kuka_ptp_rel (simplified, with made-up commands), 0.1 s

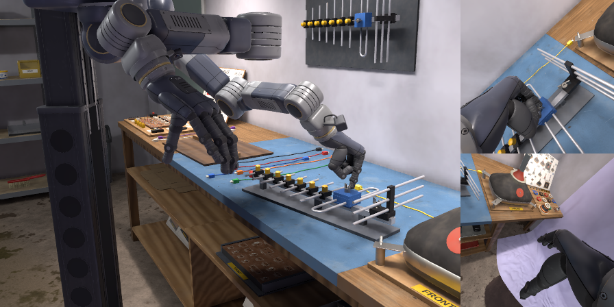R joints 5 88 86 124 -55 -105 -103, 292 -461 263, 0 0 -100, 94 -34 -1, 96, tips 15 -12 123, 21 106 124, 4 106 125, -13 107 122, -28 104 102. L joints -27 58 -42 42 -3 -85 81, 588 -99 103, 0 0 -100, -89 -45 0, 0, tips 21 -44 80, 16 -56 127, 6 -44 75, -10 -40 66, -23 -39 59. Torso joints 581. Base. Camera 412 -1166 452, -9 96 -24, 100 9 -4

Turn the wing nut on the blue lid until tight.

R: PTP_REL {A1 -0.13, A2 0.00, A3 -0.02, A4 0.02, A5 0.00, A6 0.07, A7 0.08}
L: PTP_REL {A1 1.45, A2 -1.70, A3 -0.28, A4 3.71, A5 -0.49, A6 -1.62, A7 -0.29}
